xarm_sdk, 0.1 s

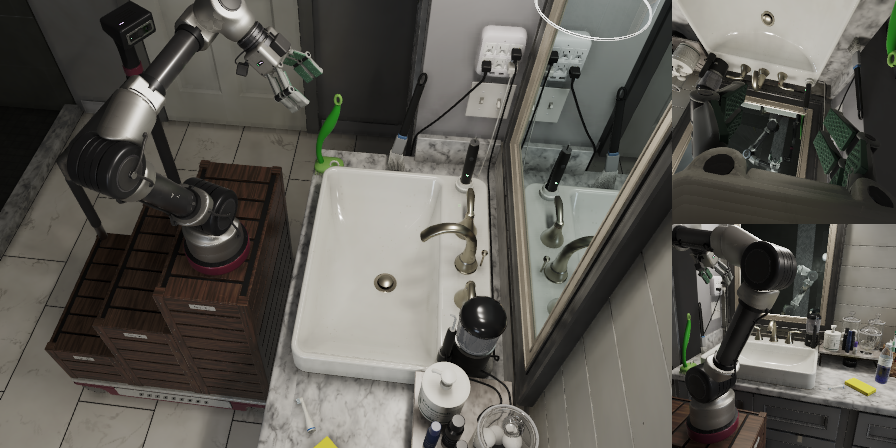R 521 23 1369, 68 -10 -72, 14 99 0, 92. Camera 729 -978 2226, -9 60 -80, 99 13 -1
arm.set_servo_cartesian([521.3, 23.0, 1368.7, 179.8, 43.7, 171.7])
arm.set_gripper_position(697)

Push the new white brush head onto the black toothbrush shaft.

arm.set_servo_cartesian([541.7, -23.9, 1351.3, 178.9, 42.3, 163.1])
arm.set_gripper_position(666)
